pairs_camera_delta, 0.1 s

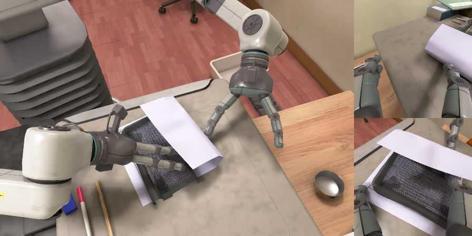R -66 60 620, 53 4 85, 81 29 -52, 126, tips 0 -98 130, 12 74 147, -12 102 130. L 143 37 595, -17 98 -7, -94 -15 30, 126, tips 0 75 145, 12 -74 147, -12 -74 147. Camera 571, -7 -61 -79

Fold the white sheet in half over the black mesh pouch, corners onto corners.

R: position x=+1 y=+2 z=+2 rotation rx=-0.5 ry=+0.7 rz=-0.3 thumb thumb_x=+0 thumb_y=+12 thumb_z=+10 index index_x=+0 index_y=+1 index_z=+0 middle middle_x=+0 middle_y=+0 middle_z=+0 | L: position x=+0 y=+1 z=+0 rotation rx=+0.0 ry=-0.1 rz=+0.0 thumb thumb_x=+0 thumb_y=+1 thumb_z=+0 middle middle_x=+0 middle_y=+1 middle_z=+1
